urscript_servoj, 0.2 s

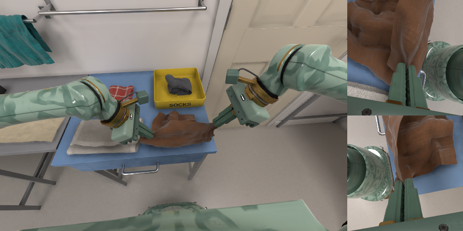R joints 75 64 -62 136 120 -88 4, 371 -158 945, 1 47 -88, 100 0 1, 2. L joints 85 45 -85 131 100 -75 17, 375 57 894, 1 -48 -88, -100 -1 0, 2. Torso joints 258. Base. Head -5 55. Camera 172 -6 1282, 57 -5 -82, -9 -100 0
servoj([1.3058, 1.1149, -1.0868, 2.3734, 2.1001, -1.5384, 0.0731]) # right
rq_move(251) # right
servoj([1.4825, 0.7829, -1.4901, 2.2865, 1.7430, -1.3125, 0.2905]) # left
rq_move(250) # left
set_torso([0.258])
set_base([0.000, 0.000, 0.0000])
set_head([-0.0871, 0.9611])

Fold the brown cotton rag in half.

servoj([1.3020, 1.1187, -1.0873, 2.3757, 2.0970, -1.5353, 0.0711]) # right
rq_move(252) # right
servoj([1.4788, 0.7837, -1.4922, 2.2911, 1.7366, -1.3119, 0.2926]) # left
rq_move(254) # left
set_base([0.000, 0.000, 0.0001])
